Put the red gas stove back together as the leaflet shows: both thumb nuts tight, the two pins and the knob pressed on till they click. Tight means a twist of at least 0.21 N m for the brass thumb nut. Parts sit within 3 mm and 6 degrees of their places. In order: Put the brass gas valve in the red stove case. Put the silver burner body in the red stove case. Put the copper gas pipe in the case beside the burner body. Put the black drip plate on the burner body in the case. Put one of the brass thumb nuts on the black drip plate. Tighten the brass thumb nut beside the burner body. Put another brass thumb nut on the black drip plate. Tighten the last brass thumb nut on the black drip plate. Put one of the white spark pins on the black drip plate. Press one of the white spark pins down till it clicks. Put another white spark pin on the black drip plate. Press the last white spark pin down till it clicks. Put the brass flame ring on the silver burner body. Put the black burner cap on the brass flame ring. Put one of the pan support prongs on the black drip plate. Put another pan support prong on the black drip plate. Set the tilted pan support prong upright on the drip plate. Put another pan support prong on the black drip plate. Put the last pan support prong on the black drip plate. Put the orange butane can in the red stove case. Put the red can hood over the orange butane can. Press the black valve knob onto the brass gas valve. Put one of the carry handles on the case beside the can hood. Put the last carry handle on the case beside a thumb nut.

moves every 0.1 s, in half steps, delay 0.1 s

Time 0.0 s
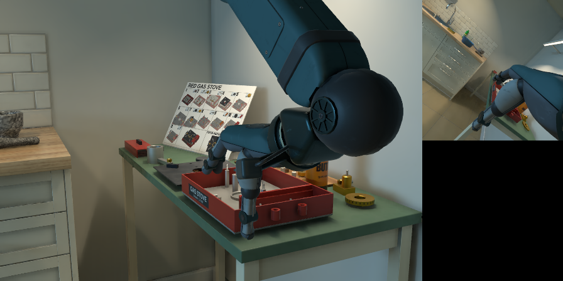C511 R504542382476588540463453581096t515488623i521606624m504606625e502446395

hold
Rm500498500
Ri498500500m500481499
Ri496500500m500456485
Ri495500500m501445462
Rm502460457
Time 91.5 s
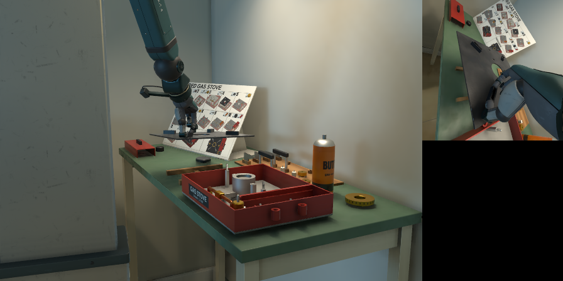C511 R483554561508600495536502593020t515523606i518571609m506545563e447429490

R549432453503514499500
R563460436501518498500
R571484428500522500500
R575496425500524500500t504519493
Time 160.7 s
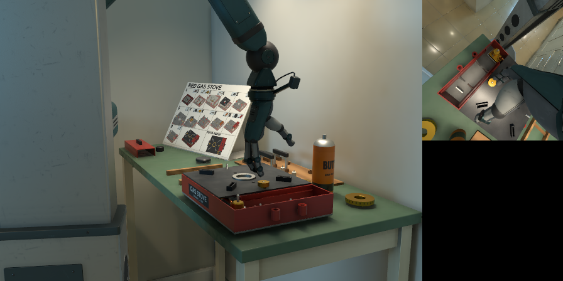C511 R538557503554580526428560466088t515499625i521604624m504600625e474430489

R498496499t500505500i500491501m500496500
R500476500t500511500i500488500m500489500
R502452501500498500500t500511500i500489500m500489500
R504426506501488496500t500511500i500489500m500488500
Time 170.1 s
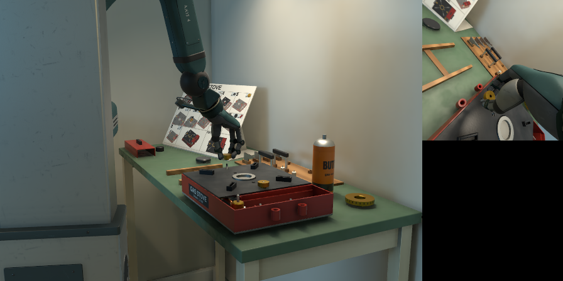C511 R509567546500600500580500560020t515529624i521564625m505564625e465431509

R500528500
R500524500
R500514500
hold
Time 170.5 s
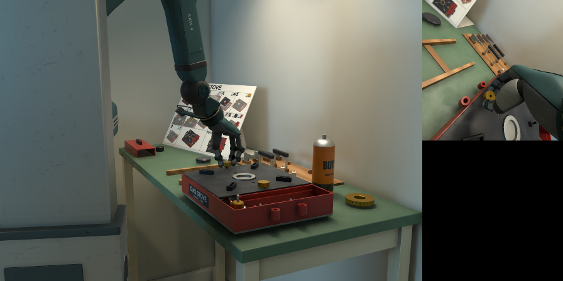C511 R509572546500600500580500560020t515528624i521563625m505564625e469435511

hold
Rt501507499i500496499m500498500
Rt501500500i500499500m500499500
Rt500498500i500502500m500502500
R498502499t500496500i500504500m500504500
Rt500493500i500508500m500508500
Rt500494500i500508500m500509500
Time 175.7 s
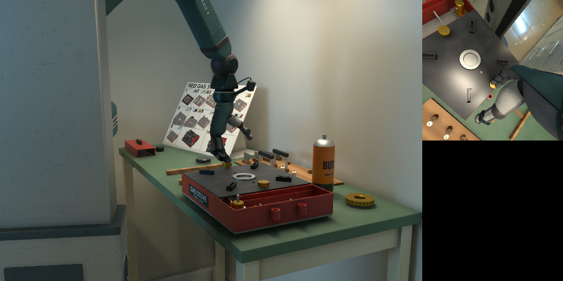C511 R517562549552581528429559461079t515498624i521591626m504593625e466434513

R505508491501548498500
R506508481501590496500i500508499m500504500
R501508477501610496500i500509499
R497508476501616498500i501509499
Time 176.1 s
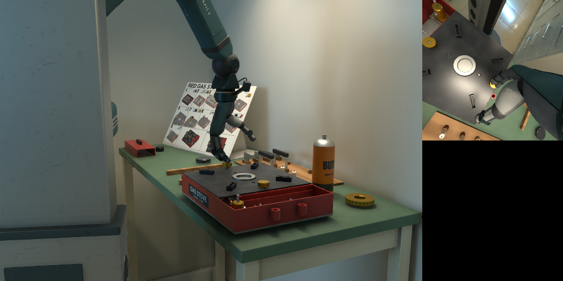C511 R518562546560580503420560495079t515498624i521591626m504594625e467435513

R491510476501616498500i501510499m500504500
R486510479501616498500i501510498
R483510482501616498500i501511498
R480510485500616500500i501512498
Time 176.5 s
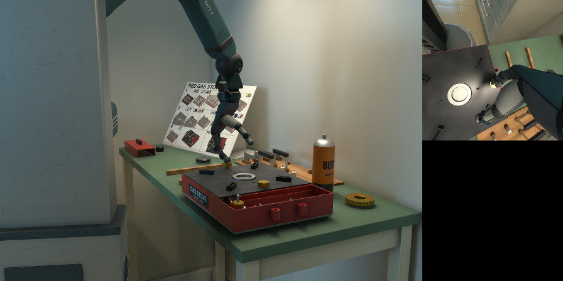C511 R515562539541580456445560558079t515498624i521591626m504594625e468435513

R476510490500616500500i501513498
R474510496500616500500m499504501
R474510502500616500500i500514497
R475510507500616500500
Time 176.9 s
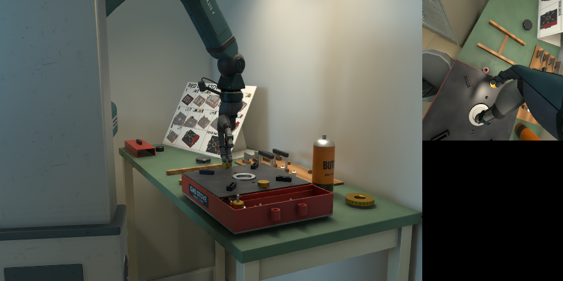C511 R508562537494580440508560580080t515498624i521592626m504595625e468434511

R477510512500614500500i501515497
R482510515499614502500
R488510519499614502500i501515496
R491510522499612502500i501516496
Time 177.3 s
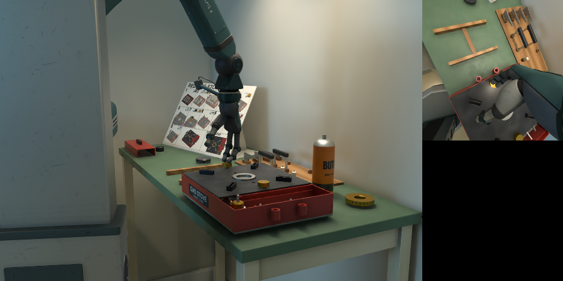C511 R502562541452581466566559547080t515498624i521592626m504595625e467433510

R495510523499612504500
R500510525499612504500
R505510525499612504500i501516496
R510510522499610502500i501517496
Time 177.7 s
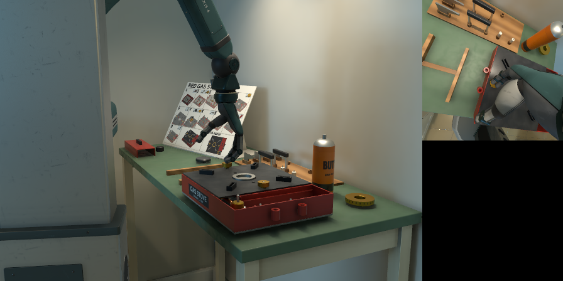C511 R501562547441580507580559492080t515498624i521593625m504594625e466432510

R513510519499610502500m500505500
R516510516499610504500i501517496
R519512512499610504500i501517496
R523512507499610502500i501517496
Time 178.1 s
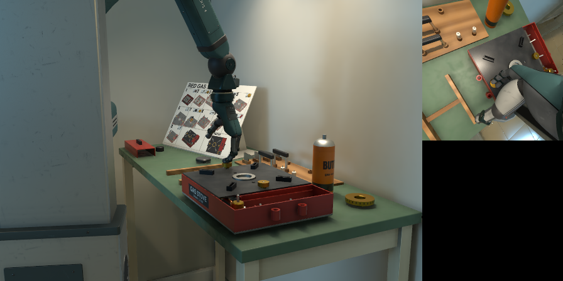C511 R505562553464580549548560437081t515498624i521594625m504595625e465432511

R523512501499610502500
R522512497499612502500
R521512492499612502500i501517496
R518510489500604500500i501518496
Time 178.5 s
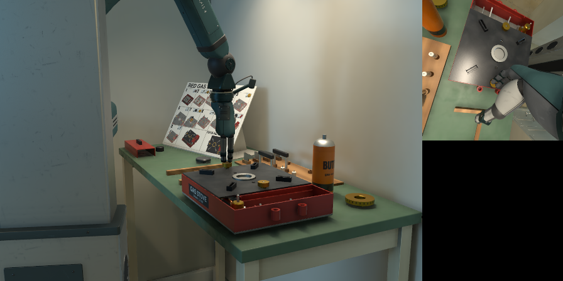C511 R513562554517580558477560423081t515498624i521594625m504595626e465433513

R509502490500566500500
R500496494500518500500
R491498501500458500500i501514496m500499500
R483500507500414500500i501509497m500497500
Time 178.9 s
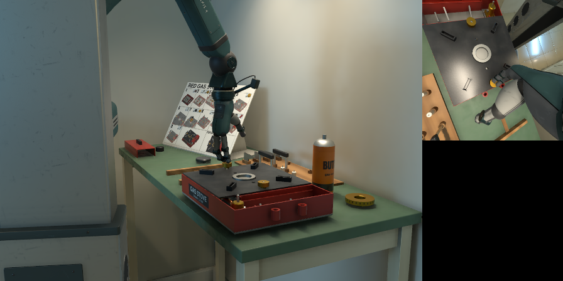C511 R515561552537580547451560437087t515498624i521602625m504599626e465433512

R479502506501394498500i502505498m500496500
R478502503503390499500i501499499
R477500501500390500500i500492502
R478500497500392500500i499490502
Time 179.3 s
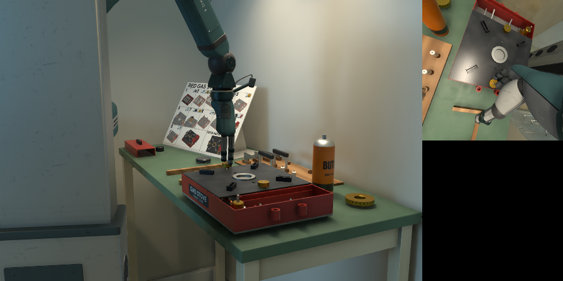C511 R509561554490580559514560421087t515499624i522607623m504595626e465432511

R480500491500392500500i499489503
R482500490501392498500i500487503
R483500486501392498500i500485503
R485500482500390500500i500484503
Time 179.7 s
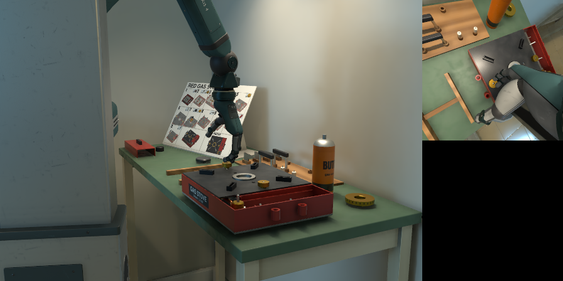C511 R503561550450580533567560456086t515499624i521605623m504595626e466432510

R489500482500390500500i500482503
R492500479500390500500i500480503
R497500478500390500500i499479503
R499500477497390501500
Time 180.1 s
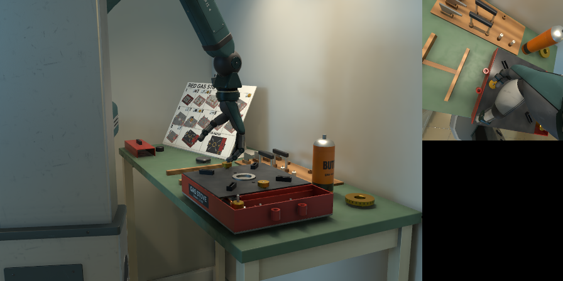C511 R502561544442580485578560520080t515499624i522592626m504595626e467432510

R509498480499388502500i500504500
R516500482500388500500i500510499
R519500487500388500500
R520500490500388500500
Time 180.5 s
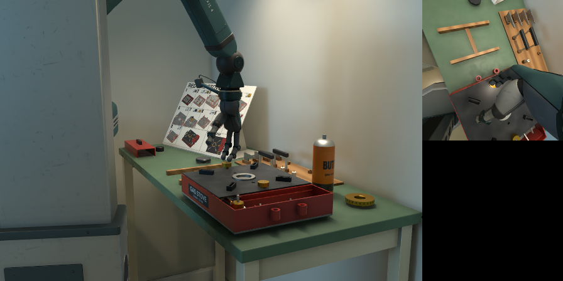C511 R505561539467580450544560567079t515499624i521590626m504595626e467433510

R523500495500386500500i500502500
R523500499500386500500
R522500505500386500500
R522500509500386500500
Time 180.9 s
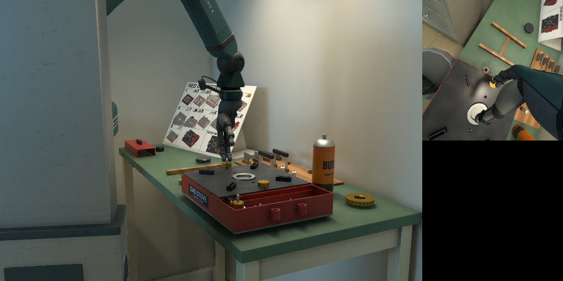C511 R511561537516580442479560577081t515498624i521595626m504595626e467434512

R518500514500386500500
R515500518500386500500
R510500520500386500500
R508500521500386500500
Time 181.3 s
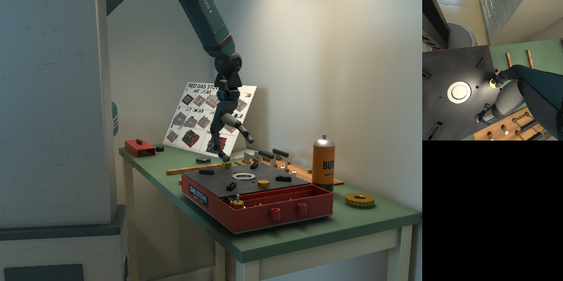C511 R517561542557580481424560526082t515498624i521595626m504595626e466434513

R503500524500386500500
R499502523500396500500
R498510514500436500500
R501516504500478500500
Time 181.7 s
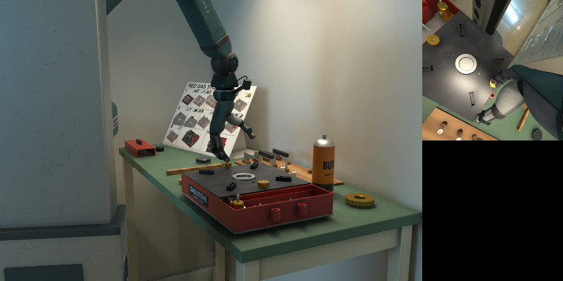C511 R518561549555580524427560469082t515498624i521595626m504595626e466433513

R502512501
hold
R506510502i500504499
Rm500502500
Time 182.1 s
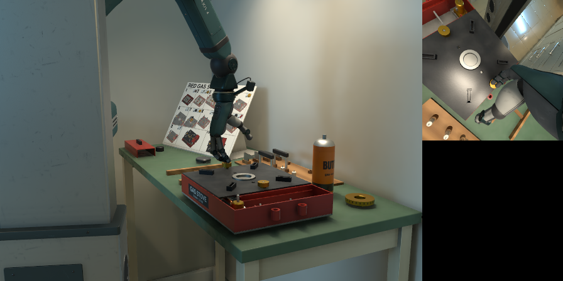C511 R517562549552581528429559461079t515498624i521592626m504594625e466434513

R504510501503508499500i501505499
R507508492501548496500i501506499
R508508482501590496500i501507499
R504508476501610498500i501508499m500503500
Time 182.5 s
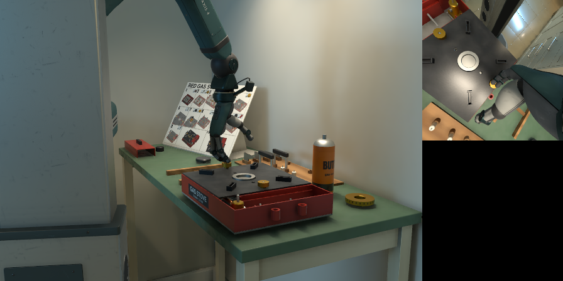C511 R518562547557580515422559479079t515498624i521592625m504594625e467435514

R500508475501616498500
R493510477501618498500i501508499
R488510477501618498500i501508499
R483510480501618498500i501509499m500502501
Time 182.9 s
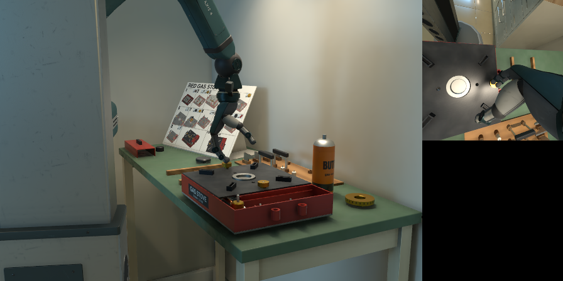C511 R516562541549580466433560544080t515498624i521592625m504595625e468435513

R480510485501616498500i500510499m500502501
R478510491500616500500
R477510495500616500500i500511498
R475510500500616500500i500512498
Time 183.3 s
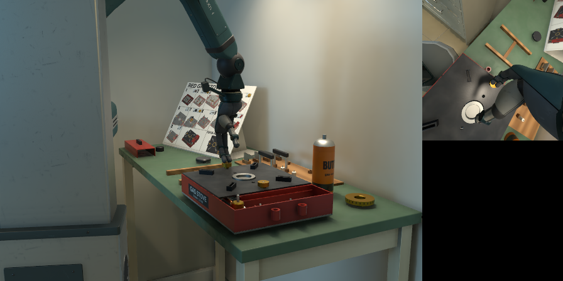C511 R510562537507580440490560579080t515498624i521592626m504595625e468435512

R475510505500616500500i500512497
R480510510499616502500i500513497
R481510515499616502500
R486510518499614502500i500514497
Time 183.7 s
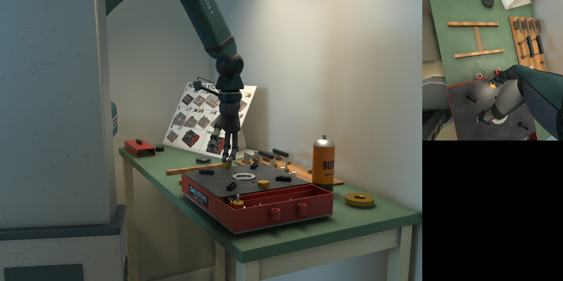C511 R504562540460580456554559560080t515498624i521592626m504594625e468433510

R489510522499614502500
R495510523499614504500i500515497
R500510525499612504500
R505510523499610504500m500503500
